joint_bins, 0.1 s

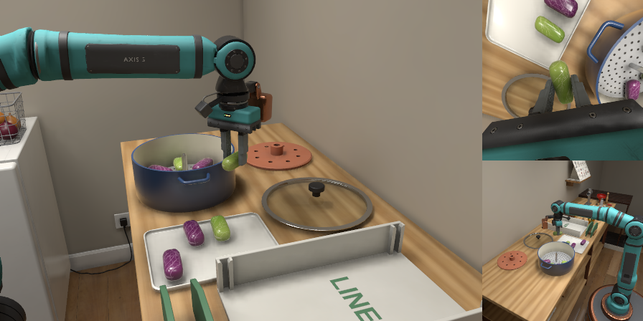R joints 18 0 94 0 86 -44, 633 -187 1014, 0 0 -100, -44 90 0, 30. Camera 192 -942 1381, 48 79 -39, 85 -53 -2

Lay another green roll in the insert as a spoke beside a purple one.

123 128 128 129 128 147 67
